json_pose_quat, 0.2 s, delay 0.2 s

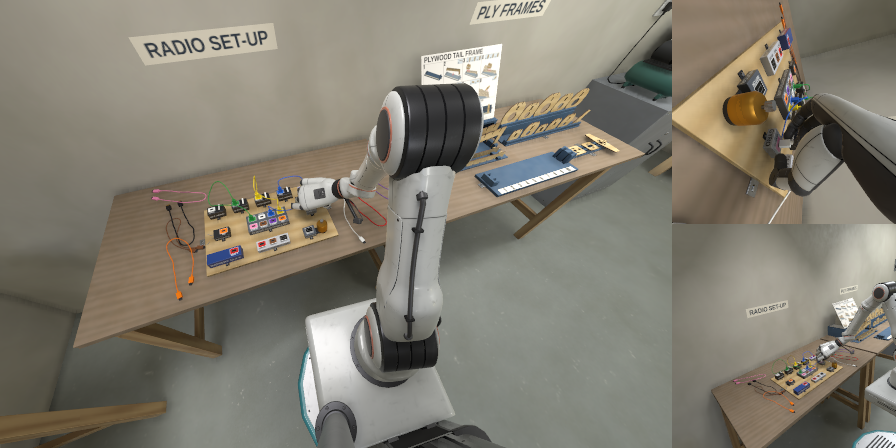R 612 95 33, 62 10 -78, -3 99 11, 17, tips 24 38 155, 24 92 156, 9 61 107, -14 58 92, -31 56 82. Base. Camera 12 138 715, 57 -14 -81, -25 -97 0
{"arm": {"position": [0.612, 0.095, 0.033], "rotation": [0.327, 0.003, 0.944, 0.055], "gripper": 0.017, "thumb": [0.024, 0.038, 0.155], "index": [0.024, 0.092, 0.156], "middle": [0.009, 0.061, 0.107], "ring": [-0.014, 0.058, 0.092], "little": [-0.031, 0.056, 0.082]}, "base": [0.000, 0.000, 0.000]}

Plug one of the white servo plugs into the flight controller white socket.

{"arm": {"position": [0.612, 0.095, 0.042], "rotation": [0.330, 0.111, 0.937, 0.005], "gripper": 0.014, "thumb": [0.025, 0.042, 0.154], "index": [0.024, 0.091, 0.156], "middle": [0.009, 0.063, 0.111], "ring": [-0.014, 0.058, 0.093], "little": [-0.030, 0.055, 0.085]}}
